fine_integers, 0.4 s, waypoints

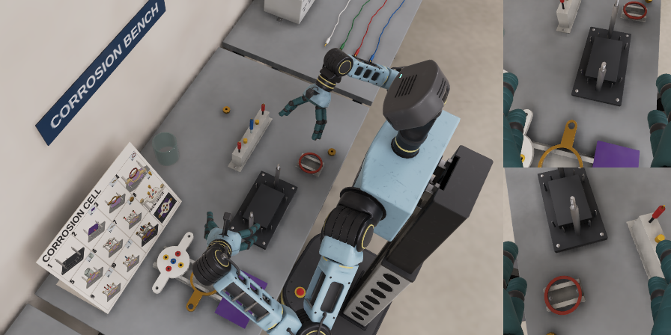R 364 -94 1078, 11 66 -74, 99 -17 0, 112, tips 19 -66 131, 19 66 131, -19 66 131, -19 -66 131. L 343 330 1116, 23 -71 -67, -95 -31 0, 112, tips 19 66 131, 19 -66 131, -19 -66 131, -19 66 131. Base. Camera 49 750 2329, 25 -43 -87, -84 -54 3
36421,-9440,107782,-19614,-16537,-7492,11170,1857,-6599,13110,1857,6605,13107,-1857,6610,13106,-1857,-6595,13112,34295,33043,111597,20223,-14722,9027,11170,1857,6609,13104,1857,-6616,13100,-1857,-6615,13101,-1857,6612,13102,0,0,0

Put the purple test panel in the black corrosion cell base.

36388,-9424,107776,-19628,-16542,-7492,11170,1858,-6583,13116,1857,6567,13123,-1857,6567,13123,-1857,-6567,13123,31607,36644,107801,21337,-14864,8216,11170,1857,6612,13103,1857,-6616,13100,-1857,-6616,13100,-1857,6616,13100,-14,12,1
